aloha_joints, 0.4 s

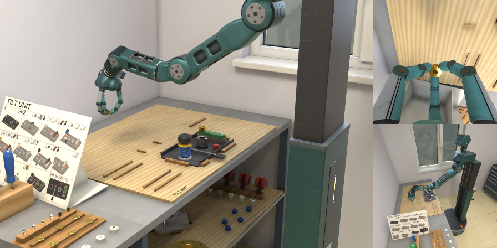R joints 0 47 52 -19 -56 -149, 714 -32 973, 14 0 -99, -89 43 -13, 18, tips 0 -16 151, 15 9 152, -16 9 151. Torso joints 755. Base. Camera -611 1579 1629, 49 -81 -33, -86 -52 0
[0.003, 0.823, 0.914, -0.339, -0.972, -2.593, 0.12, 0.000, -0.016, 0.151, 0.015, 0.009, 0.152, -0.016, 0.009, 0.151, 0.755, 0.000, 0.000, 0.000]

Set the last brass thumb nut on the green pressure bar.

[0.160, 0.709, 1.107, -0.315, -1.064, -2.646, 0.10, 0.001, 0.008, 0.136, -0.021, -0.008, 0.124, 0.018, -0.003, 0.129, 0.755, 0.000, 0.000, 0.000]
